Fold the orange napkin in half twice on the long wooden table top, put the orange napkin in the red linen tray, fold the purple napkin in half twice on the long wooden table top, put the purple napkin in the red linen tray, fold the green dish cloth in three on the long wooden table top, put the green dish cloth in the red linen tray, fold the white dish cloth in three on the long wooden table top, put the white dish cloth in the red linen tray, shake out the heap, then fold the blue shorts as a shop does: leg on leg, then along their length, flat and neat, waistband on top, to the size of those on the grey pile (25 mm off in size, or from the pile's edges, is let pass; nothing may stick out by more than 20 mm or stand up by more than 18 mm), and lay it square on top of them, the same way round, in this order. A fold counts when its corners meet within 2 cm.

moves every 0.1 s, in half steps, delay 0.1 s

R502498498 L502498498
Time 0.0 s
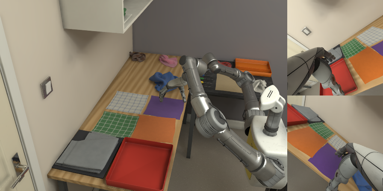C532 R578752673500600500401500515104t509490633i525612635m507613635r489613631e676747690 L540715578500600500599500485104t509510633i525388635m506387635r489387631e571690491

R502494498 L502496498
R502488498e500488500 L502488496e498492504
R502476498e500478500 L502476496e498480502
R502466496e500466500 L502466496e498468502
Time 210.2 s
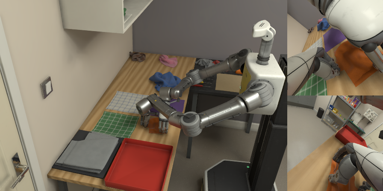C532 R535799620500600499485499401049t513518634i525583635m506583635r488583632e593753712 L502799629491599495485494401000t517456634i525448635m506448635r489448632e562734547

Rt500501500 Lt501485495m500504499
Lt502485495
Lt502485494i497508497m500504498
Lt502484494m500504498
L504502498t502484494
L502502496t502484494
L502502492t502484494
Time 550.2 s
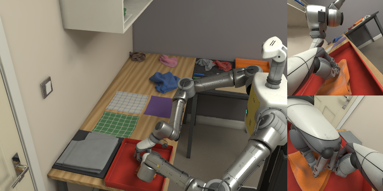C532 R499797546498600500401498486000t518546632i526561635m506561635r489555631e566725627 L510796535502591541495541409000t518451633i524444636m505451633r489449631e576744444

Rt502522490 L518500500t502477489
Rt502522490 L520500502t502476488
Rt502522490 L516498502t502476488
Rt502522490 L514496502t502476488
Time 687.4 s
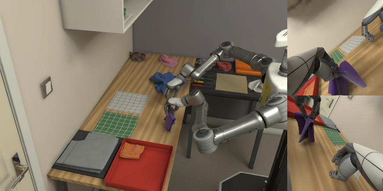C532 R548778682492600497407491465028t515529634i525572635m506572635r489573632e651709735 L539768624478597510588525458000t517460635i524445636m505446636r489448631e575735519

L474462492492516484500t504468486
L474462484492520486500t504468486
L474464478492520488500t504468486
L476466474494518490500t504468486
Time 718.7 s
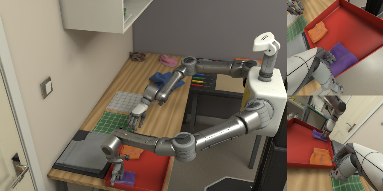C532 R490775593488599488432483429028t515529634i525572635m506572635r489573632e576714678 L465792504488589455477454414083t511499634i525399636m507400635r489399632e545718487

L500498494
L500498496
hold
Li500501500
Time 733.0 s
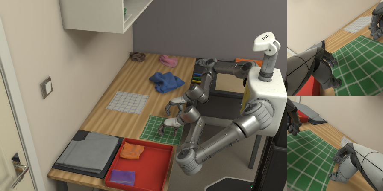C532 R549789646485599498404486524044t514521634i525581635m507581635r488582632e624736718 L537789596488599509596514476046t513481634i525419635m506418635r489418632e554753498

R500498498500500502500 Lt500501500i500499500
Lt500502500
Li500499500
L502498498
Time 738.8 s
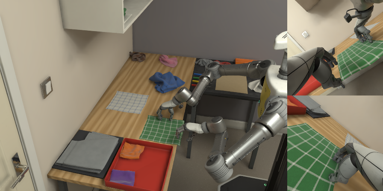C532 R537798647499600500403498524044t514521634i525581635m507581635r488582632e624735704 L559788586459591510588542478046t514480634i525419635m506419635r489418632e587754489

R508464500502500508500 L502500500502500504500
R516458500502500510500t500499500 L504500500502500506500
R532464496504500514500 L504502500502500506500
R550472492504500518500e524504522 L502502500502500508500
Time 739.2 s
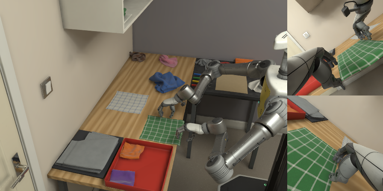C532 R540790647491600502403491524044t514521634i525581635m507582635r488582632e627734708 L559789586456589511586546479046t514480634i525419635m506418635r489418632e588755488

R568480488504500520500e532512524 L502502500500500508500
R576484486504500520500 L502502500500500508500
R576490488506500520500 L502502500502500506500
R570498488506500520500 L502504498502500506500
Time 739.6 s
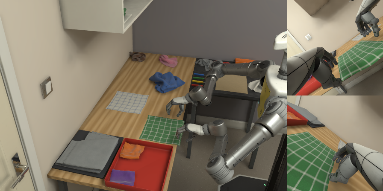C532 R554787644476597506406475523045t514521634i525581635m507582635r489582632e635739712 L559789586451586512584550479046t514480634i525419635m506419635r489418632e589756488

R562502488506500522500e530534504 L500504498502500508500
R554506490506500524500e528534502 L500504500502500508500
R550508490508500526500e528538498 L502502500502500506500
R548512488508500526500e528542494 L502502500502500506500
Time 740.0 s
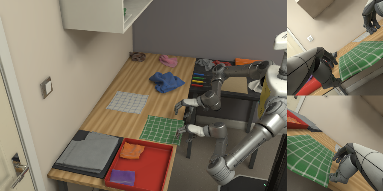C532 R565787642459591510412458522045t514520634i525581635m507582635r489582632e642746713 L559790586447584513581555480046t514480634i525419635m506419635r489418632e590758488

R542514488506500524500e526540492 L502502500502500506500
R536518490504500522500e524536492 L502502500500500506500
R526516492504500518500 L500502498500500504500
R518512494504500512500 L500500500502500504500
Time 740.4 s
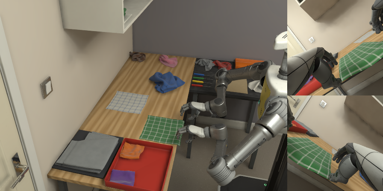C532 R571790641445582514420443520045t514520634i525581635m507582635r489582632e647754712 L559791586444582514579558480046t514480634i525419635m506418635r489418632e590758488

R512506496
R504500498500500502500
hold
hold
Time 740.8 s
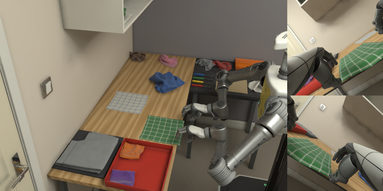C532 R572791640443581514422441520045t514520634i525581635m507582635r489582632e648755711 L559791587443581515578559481046t514480634i525419635m506419635r489418632e591759488

R504504500502500504500 L504502498500500504500
R506508500502500508500 L506508498502500508500
R508514498504500514500 L508514498502500514500
R508518498504500518500 L508520498504500518500e508512504
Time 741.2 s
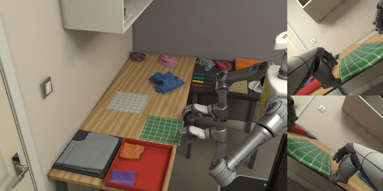C532 R573792640439577516425437519045t514520634i525581635m507582635r489582632e649757710 L559792586438577515575563481046t514480634i525419635m506419635r489418632e592761488

R506522498504500520500 L506522498506500520500
R506524498506500522500 L506522498506500522500
R506524498506500522500e504520486 L506524498504500522500
R504522500506500524500e500518486 L504524498504500522500
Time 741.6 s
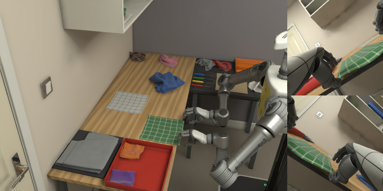C532 R574797640427566519436425516045t514520634i525581635m507582635r489582632e651762708 L560797586427566518564575484046t514480634i525419635m506419635r489418632e595764490

R502522500506500524500 L502522500506502524500
R500524500504500522500 L500524500506502524500
R496522500504500522500 L496522502506500522500
R492518500506500522500 L492518502506500522500
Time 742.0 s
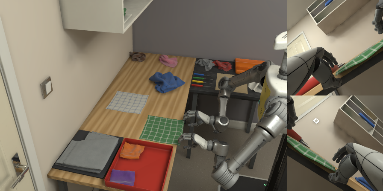C532 R573801640417552521450414513045t514520634i525581635m507582635r489582632e652767704 L559801586417552521550586487046t514480634i525419635m506419635r489418632e597769492

R486512504506500520500 L486512502506500520500e498508522
R482506504504500518500 L482504504504500518500
R482500504502500514500 L482498504504500514500
R484496504502500510500 L484498504502500510500
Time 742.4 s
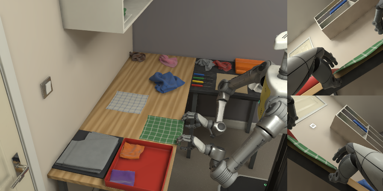C532 R569803641411539523462408510045t514520634i525581635m507582635r489582632e650769700 L555802587411539523538592490046t514480634i525419635m506419635r489418632e597770496

L490496502
hold
hold
hold
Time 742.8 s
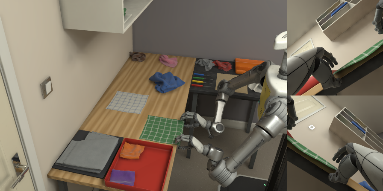C532 R568802641410537523464407509045t514520634i525581635m507582635r489582632e650769700 L554802588410537523536593491046t514480634i525419635m506419635r489418632e597770496

R500496500t501504500i500496500m500497500r500496499 L502498500t500497500i500504500m500503500r500504500
R502494500t501506500i500495500m500495500r500494499 L502496500t501495500i500505500m500505500r500506500
R502494500i500495500m500495500 L504492500i500505500m500505500r500506500
R502494498t501505500i500495500m500495500r500496500 L504492498t501496500i500505500m500505500r500506500
R502492498t501505500i500495500m500495500r500496500 L502492498t501497500i500505500m500505500r500506500
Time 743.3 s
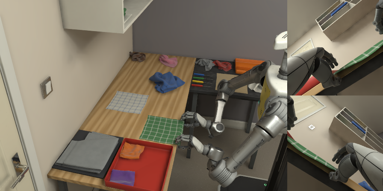C532 R568801642410538523464407509034t514526634i525576635m507577635r489576631e650768700 L554801588410538523536593491036t514476634i525424635m506424635r489424632e596770496

R502492500t501505500i500495500m500495500r500496500 L502494500t501497500i500505500m500505500r500506500
Rt501505500i500495500m500495500r500496500e492494502 Lt501497500i500505500m500505500r500506500
Rt501505500i500495500m500495500r500496500 Lt501497500i500505500m500505500r500506500
R502498498t501505500i500495500m500495500r500496500 Lt501496500i500505500m500505500r500506500
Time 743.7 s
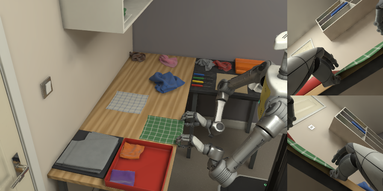C532 R568800642410538523464407509022t515532634i525570635m507570635r489571631e649768701 L554801588410538523536593491026t515472634i525430636m506430635r489432632e596770496

Rt501505500i500495500m500495500r500496500 Li500505500m500505500r500506500
Rt501505500i500495500m500495500r500496500 Lt501496500i500505500m500505500r500506500
Rt501505500i500495500m500495500r500496500 Lt501496500i500506500m500505500r500506499
Rt501505500i500494500m500495500r500496500 Lt501496500i500506500m500505500r500506499
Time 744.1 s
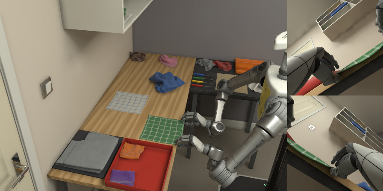C532 R568800641410538523464407509010t516538634i525563636m507564635r489566631e649768701 L554801588410538523536593491016t516468634i525436636m506436635r489440632e596770496

Rt501505500i500494500m500495500r500496500 Lt501496501i500506500m500505500r500506500
Rt501505500i500494500m500495500r500496500 Lt501496501i500506500m500505500
Rt501504500i500494500m500495500r500496500 Lt501495500i500506499m500505500r500504500
Rt501506500i500493499m500494500r500496500 Lt501494500i500506499m500505500r500503500
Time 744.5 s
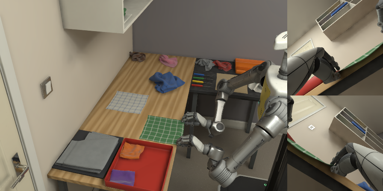C532 R568801641410538523464407509000t517542635i525558636m507558636r489561631e649768701 L554801588410538523536593491004t516463635i525444636m506442636r489446632e596770496

Rt501508499m500494499r500496500 Lt501494500i500504499m500505500
Rt501509497i498494498m500496498r500494500 Lt501494500m500505500
Rt503521492i496488495m499493496r500493500 Lt501492499
Rt504531486i494482492m499490494 Lt501493499m500502499
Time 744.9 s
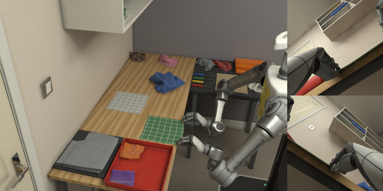C532 R568800641410538523464407509000t517542636i526555636m507556637r489555631e649768701 L554801588410537523536593491000t517460636i526446636m506446637r489449632e596770496

Rt504534485i494481492m499489495 Lt502485495i497509497m500506497
Rt504534485 Lt503474490i495514494m499509495
Rt504533486i492485493 Lt504467485i494519492m499512494
Rt504533485m499489494 Lt504467485
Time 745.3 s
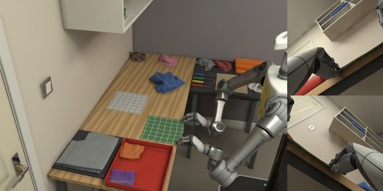C532 R568800641410538523464407509000t517543635i529552635m507556637r489551631e649768701 L554801588410537523536593491000t517459636i524445636m507446637r489449632e596770496

Rt504533485i492485493 L500498498t504467485
Rt504532485i493483492 Lt504468486
Rt504532485 Lt504468485
Rt504532485 Lt504468485
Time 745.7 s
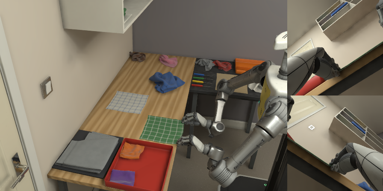C532 R568800641410538523464407509000t518545635i526554636m507556636r489551631e649768701 L554800588410538523536593491000t517458635i526447635m509446637r489449632e596770496

Rt504531486i495480491 Lt504468485
R500494502500500498500t504531486 L500496500500500498500t504468485
R498490502498500494500t504531486 L498492500498500494500t504468485
R496486502498500488500t504531486 L494486500498500488500t504468485
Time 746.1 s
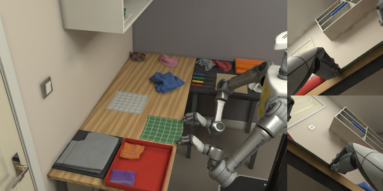C532 R567800641411540522462408510000t518546635i525556636m507555636r489551631e649767701 L554800588411540523538592490000t517458635i526447635m509446637r489449632e596769496

R492482502496500484500t504531486 L492480500496500484500t504468485
R486476504496500480500t504531486 L486476502494500480500t504467485e482474490
R480472508496500478500t504531486 L480472504494500478500t504467485
R478472508494500478500t504530486 L472468506496498478500t504467485
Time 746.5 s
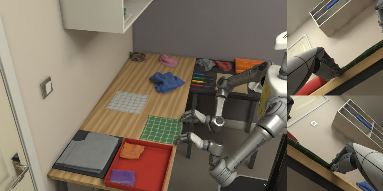C532 R565796642417552521449415512000t518546635i525556636m507556636r489551631e648763705 L552796588418553521551585487000t517459635i526448635m509446637r489449632e593764493

R476470508494500478500t504530486 L472470506494500478500t504467485
R474468508494500476500t504530486e480462518 L474468506494500478500t504467485
R472468510494500476500t504530486 L472468506494500478500t504467485
R470468510496500476500t504530486 L470468508494500478500t504467485e472464500
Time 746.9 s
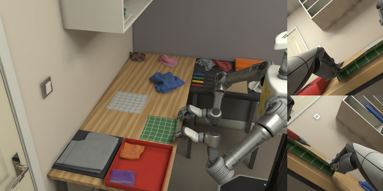C532 R559791644428567518435425516000t518546635i525556636m507556636r489551631e645755709 L546791590428566518565575484000t517458635i526448635m509446637r489449632e589759492

R468466510496500478500t504530486 L468468508494500476500t504467485e470460502
R466466510494500478500t504530486 L468466508494500476500t504467485e472460502
R468468510494500476500t504530486 L468466508494500478500t504467485e474460504
R470466510496500476500t504530486 L470466508494500478500t504467485e474460506
